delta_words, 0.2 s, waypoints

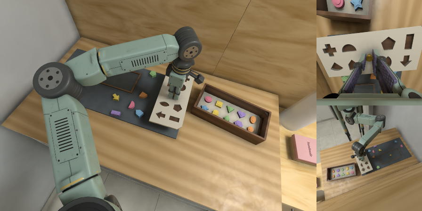R 99 556 379, 0 100 0, -40 0 -92, 16. Base. Camera 660, 5 87 49, 100 -5 0

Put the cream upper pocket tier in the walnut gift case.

R right 41 up 18 near 9 ccw 12 close 16
